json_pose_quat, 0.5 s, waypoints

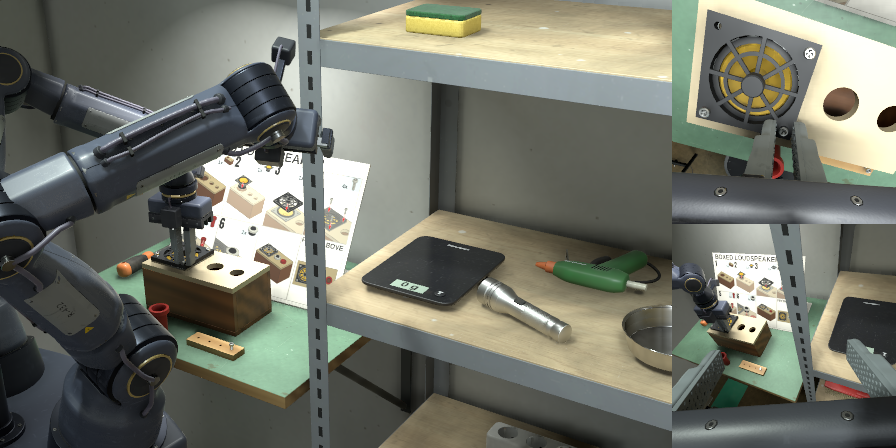R 298 -283 480, 72 48 -50, 51 -86 -9, 110. L 489 149 123, 0 0 -100, 30 -95 0, 14. Base. Camera -610 -1095 876, 72 57 -39, 62 -79 -2
{"right": {"position": [0.298, -0.283, 0.480], "rotation": [0.171, -0.840, -0.207, -0.471], "gripper": 0.110}, "left": {"position": [0.489, 0.149, 0.123], "rotation": [0.000, -0.988, -0.152, 0.001], "gripper": 0.014}, "base": [0.000, 0.000, 0.000]}

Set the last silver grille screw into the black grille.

{"right": {"rotation": [0.171, -0.840, -0.207, -0.472]}, "left": {"position": [0.471, 0.099, 0.146], "rotation": [0.000, -0.969, -0.249, 0.001], "gripper": 0.018}}
